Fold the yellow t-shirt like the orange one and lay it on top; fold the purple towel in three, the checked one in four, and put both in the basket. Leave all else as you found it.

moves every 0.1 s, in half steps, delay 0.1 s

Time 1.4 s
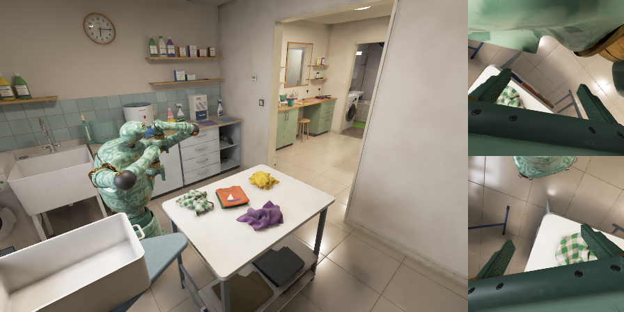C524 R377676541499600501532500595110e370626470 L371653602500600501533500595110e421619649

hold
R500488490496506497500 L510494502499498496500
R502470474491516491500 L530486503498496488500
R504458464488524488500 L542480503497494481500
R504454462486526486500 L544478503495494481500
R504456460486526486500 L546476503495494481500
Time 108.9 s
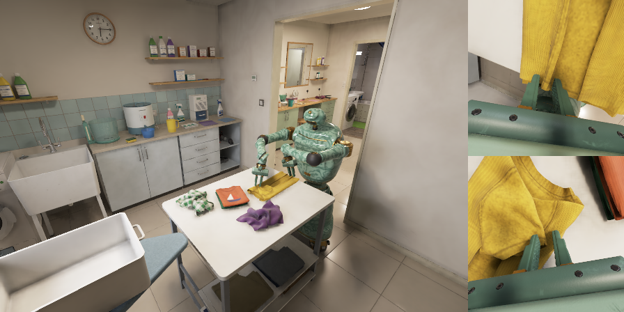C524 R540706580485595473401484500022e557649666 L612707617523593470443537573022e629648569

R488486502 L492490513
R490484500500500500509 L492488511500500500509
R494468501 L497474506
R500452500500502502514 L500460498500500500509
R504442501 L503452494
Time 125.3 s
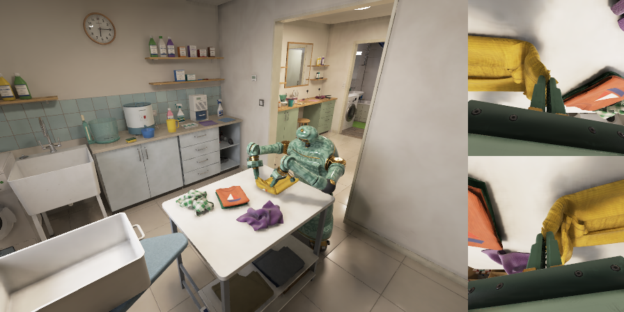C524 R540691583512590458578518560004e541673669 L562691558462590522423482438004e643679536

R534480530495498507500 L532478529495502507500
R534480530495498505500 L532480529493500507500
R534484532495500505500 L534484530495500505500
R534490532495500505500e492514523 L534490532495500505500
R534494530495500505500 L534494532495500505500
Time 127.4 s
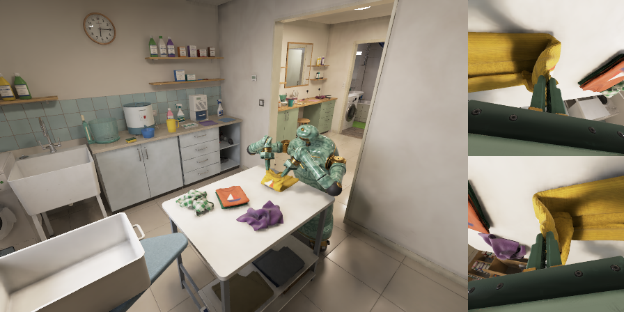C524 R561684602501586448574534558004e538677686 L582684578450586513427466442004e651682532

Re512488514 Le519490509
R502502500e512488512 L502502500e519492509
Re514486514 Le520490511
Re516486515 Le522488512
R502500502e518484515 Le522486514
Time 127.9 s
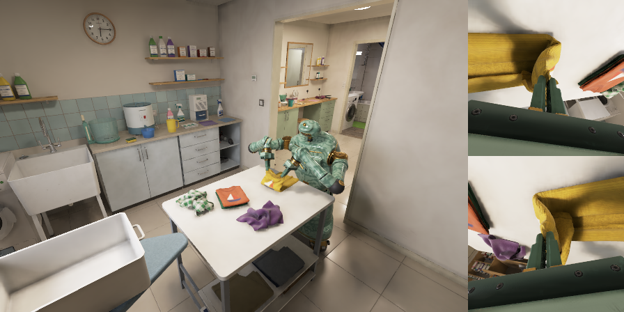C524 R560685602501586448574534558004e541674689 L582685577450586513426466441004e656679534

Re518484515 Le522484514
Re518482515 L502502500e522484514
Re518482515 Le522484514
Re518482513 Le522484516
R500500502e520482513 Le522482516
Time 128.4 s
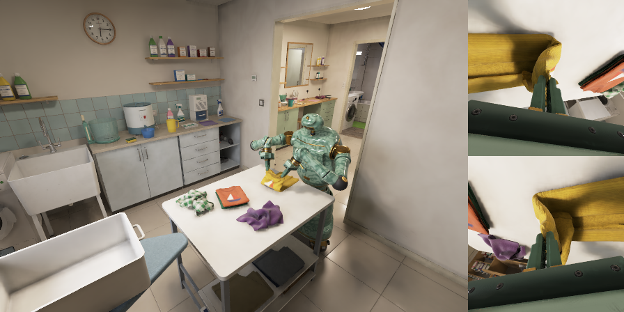C524 R561685602501586448574534558004e545669693 L582685578450586513426466442004e661675537

Re520480513 Le520480517
Re520478513 Le520480517
Re520478511 L502500500498500500500e520480517
R502498502e520478511 Le520478517
Re520478511 Le520478517
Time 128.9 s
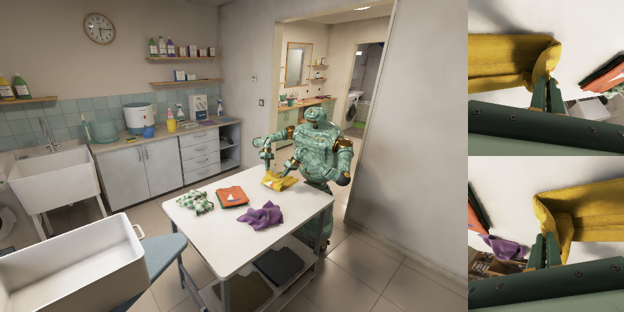C524 R561685602501586448574534558004e550664696 L582685578450586513426466442004e667670542

Re521476509 Le520478517
Re521476509 Le518478517
Re519476507 Le518478517
Re517480507 Le514480514
R500498502500500502500e514484504 L502496500e510484512
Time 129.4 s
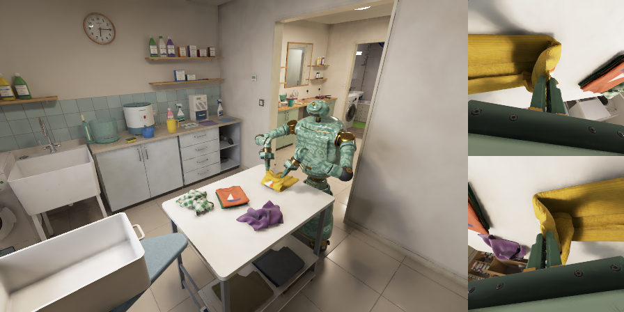C524 R561685602501586449574534558004e556658699 L582685577450586513426466442004e672664546

R500496502e510488504 Le507490509
Re506490501
hold
hold
hold
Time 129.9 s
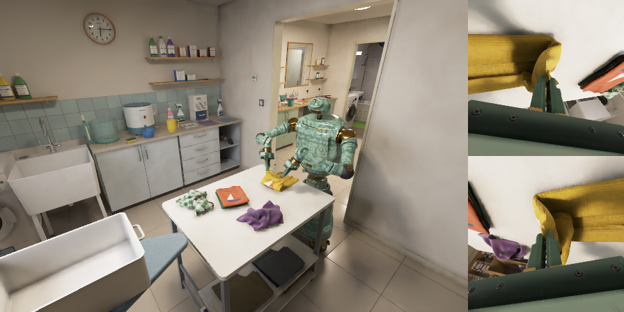C524 R561685602500586449574534558004e558655700 L583685577450586513426466442004e674662548

hold
hold
R512500512 L512500512
R523506522502500502500 L523504522498498500500
R530508527 L530506527
R530506527502500500500 L528508527496500497500
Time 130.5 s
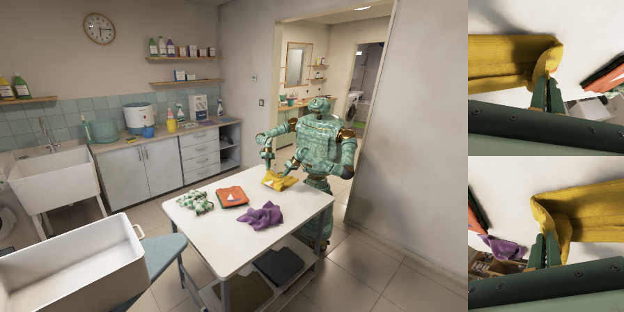C524 R563686604500586449574534558004e558656702 L585685580450586512427466441004e675663548

R530508527502500500500 L528508527e513492494
R528508527504500503500 L528508527e514484490
R528508527 L528506527498500500500e513490492
R530510527 L530508527
R530512529502500500500 L530512529498498498500
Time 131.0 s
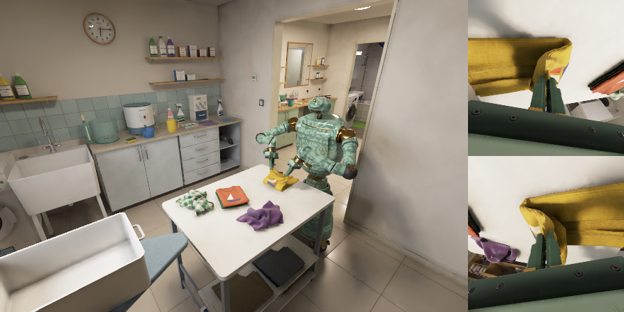C524 R570688610499587451574534558004e558657707 L591688586451587511426466442004e678661547

R532516531504502501500 L532518529499498496500
R532520531506502499500 L532520529499500494500
R534520530 L532520529
R532520529504500499500 L534520532499500496500
R534520532504500501500 L534518532499498496500
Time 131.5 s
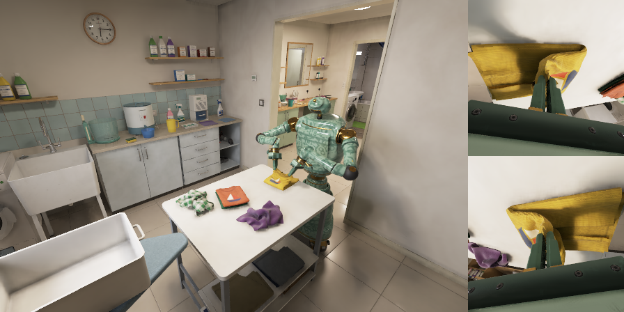C524 R579692618499588453574532559004e559659711 L600693594454588509425467442004e680664547

R532522531506502501500 L532522529499498494500
R532526529506502499500 L530526529501498494500
R530528527508502499500 L530528529501498494500
R530530529508500499500 L530528529499500494500
R530530527505500497500 L530530527499500494500
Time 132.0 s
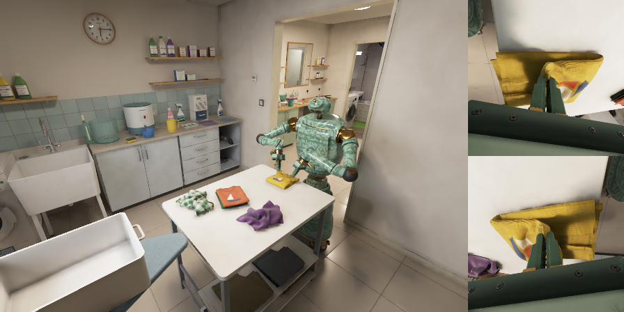C524 R587699626498591458575529559004e561662714 L608699602458590508425471441004e681667549

R525528524503500496500 L525528524501500496500
R516518515 L516518515503500496500
hold
hold
hold
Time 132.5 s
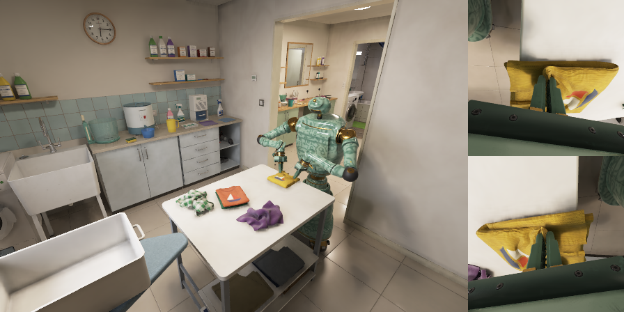C524 R592705631500592460576526560004e562665717 L614705606462592509424474440004e681666548

hold
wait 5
R498488498 L498488498
R495474495 L495474495
R493468495 L493468493
R493468495 L493468495
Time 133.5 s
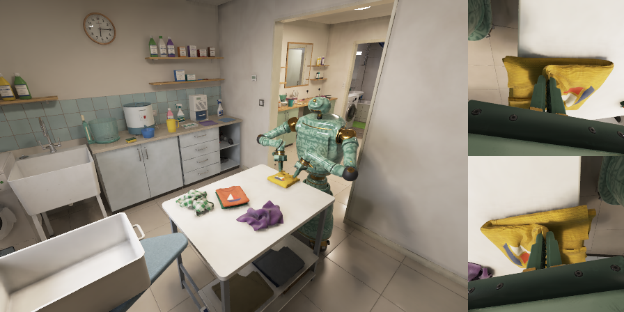C524 R591701630500592460576526560004e562664716 L613701606462592509424474440004e680665548

R495468493 L495468495
R495468493 L495468495
R500472500 L500472500
R505474507502500500500 L507474505
R509476509502500498500 L511476510502500498500
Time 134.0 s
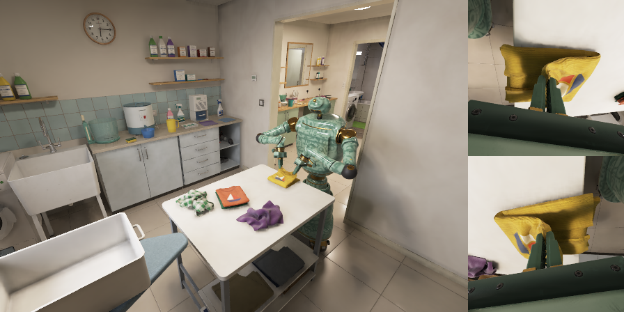C524 R590694629500592460576526560004e560660714 L611694605462592509424474440004e678661547

R511478510 L511478510
R513494510503500496500 L510494512503500496500
R514512512503500496500 L514512514503500496500
R516524515503500496500 L516524515503500496500
R516524517503500496500 L516524513503500496500
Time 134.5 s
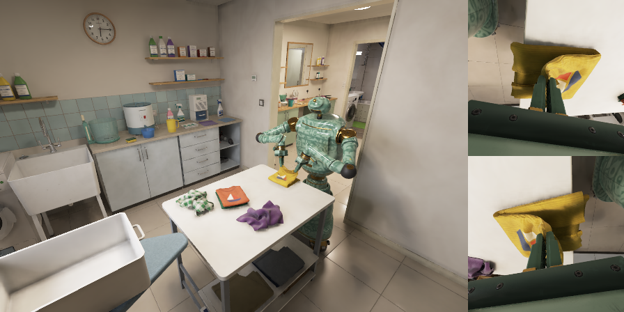C524 R593693632503593463576522561004e559659714 L615693608464593511423477440004e677660547

R512524512 L513526510
R509526507e505508509 L509526507e508510501
R507528507e505508509 L507528507e508510501
R507528507e506510511 L507528507
R505530507 L505530505
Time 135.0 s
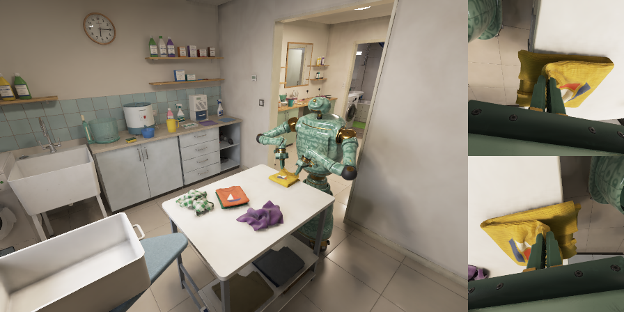C524 R596700634504593464577521561004e561662717 L617700610465593512423479440004e679663548

R502528502 L504528503
R502518502 L502518500
hold
hold
hold
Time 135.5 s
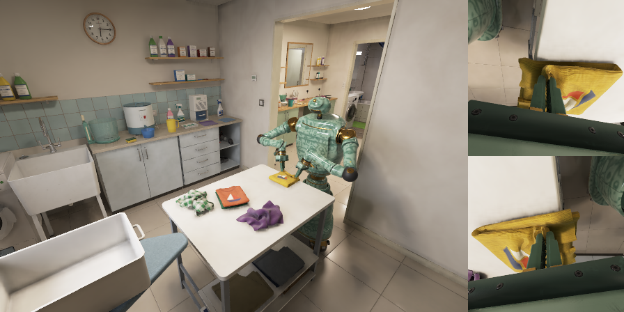C524 R596704635504593463577521561004e562664718 L618704610465593512423479440004e681666549

R502500502502500500510 L504500503500500500510
R505500505502500498512 L505500505500500498512
R507498505 L507498505
R507498505502500498508 L507498505503500496508
R507498505503500496500 L509498506
R509498506 L509498507503500496500
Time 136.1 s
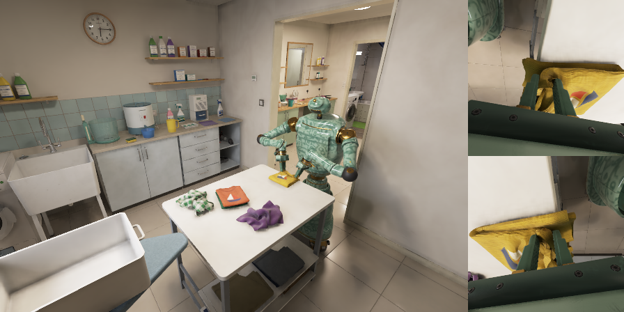C524 R597704636505593464577519561024e562664718 L619704611466593513423480439025e681667549

R513496510503500496500 L511496510503500496500
R516494515505500493500 L514494512505500495500
R518492515507500493500 L518492515507500493500
R518488515507500493510 L518488515507500493510
R510470514505500493500 L517470507505500493500
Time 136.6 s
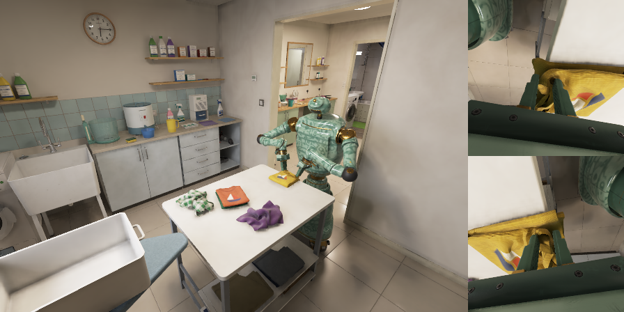C524 R601703638509594468578513562024e562664718 L622703614471594517422487439024e681667549

R502448514506500491510 L514450498505500493512
R496436514506500491500 L515438494507500491500
R496440514505500493500 L513440494507500491500
R499462508 L509462495
R501486504502500498500
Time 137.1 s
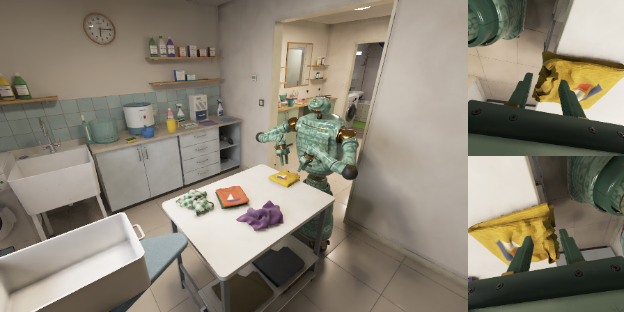C524 R601691642516595473578505562044e559658718 L626691614477595522422496438044e679662547

L502498500
R500500500
hold
hold
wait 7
B494498500
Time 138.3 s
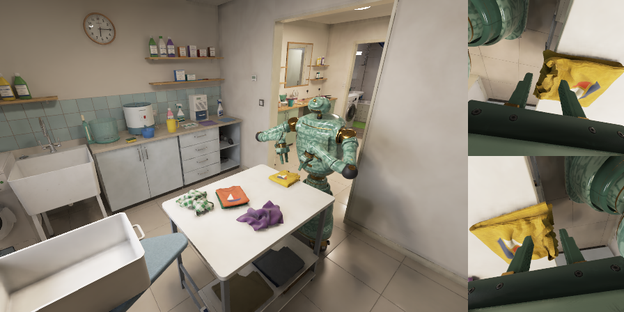C524 R601689643517595474578503562044e559658717 L627690614478595522422496438044e678661546

B481495500
B466491500
B456488500
B455487500
B463489500
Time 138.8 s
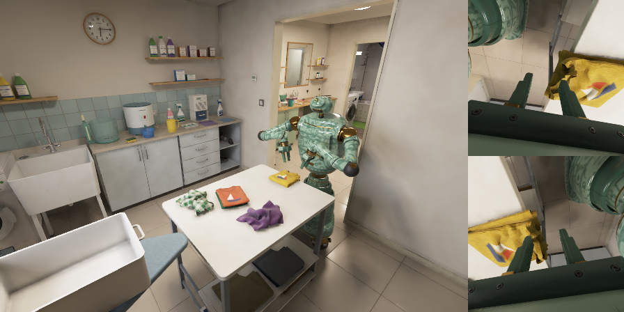C524 R609689652517595474578503562044e567657727 L635689623478595522421496438044e686661556

B478494500
hold
hold
hold
hold
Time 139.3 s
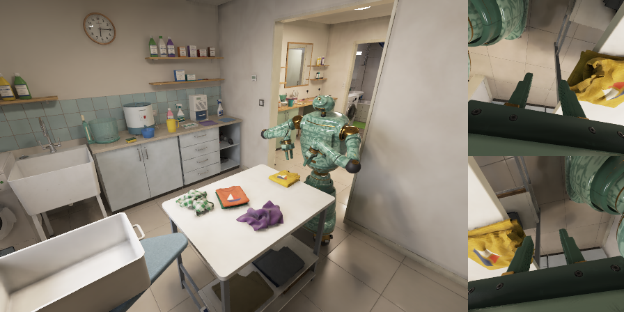C524 R615690661517595474578503562044e573658736 L641690632478595522422496438044e693661565

hold
hold
hold
R502494500 L502494500
R502480502e508488501 L502480502e505488507
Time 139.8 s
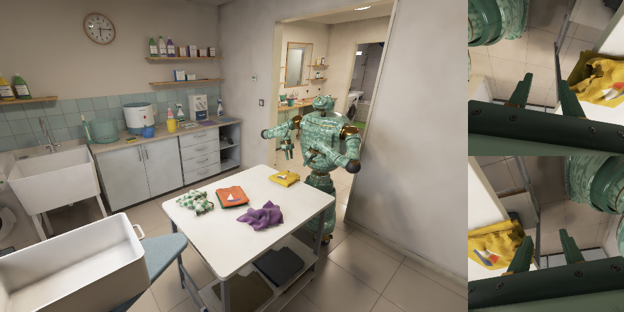C524 R615689661517595474578503562044e573658736 L641690632478595522422496438044e693661565

R502462500e514472504 L502462502e510472512
R502448500498500502500e515458506 L502448502e512458512
R502444502e512454504 L502444500e509454509
R500452502e512458504 L500452500e509458509
R500458500e512462504 L500458500e511460510
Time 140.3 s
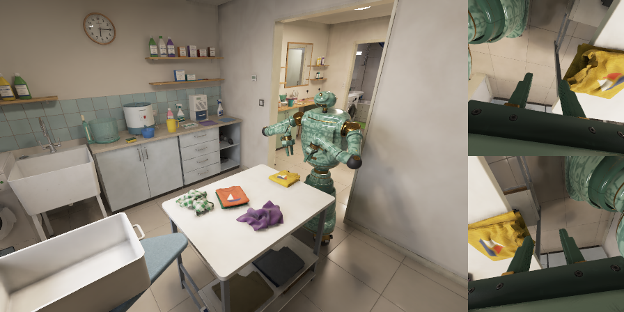C524 R616681661516595473578504562044e576650736 L641681632478595522421496438044e694653567

R500464500e514464504 L500464500e513464510
R500474500502500498500e513468506 L500476500e517470511
R500492500e510486504 Le511486508
R500500500500500500500
hold
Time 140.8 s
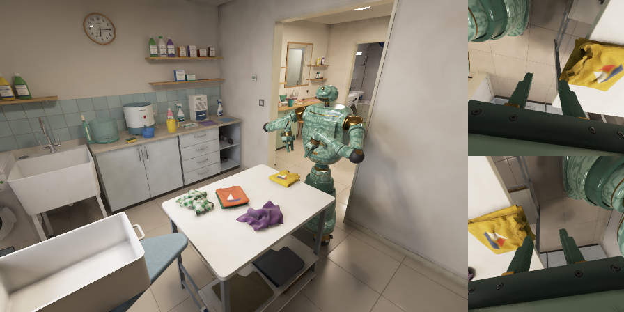C524 R616672661517595474578503562044e579642738 L641672632478595522421496438044e697645569

hold
hold
hold
L502498502500502500500
L501498508502508502500
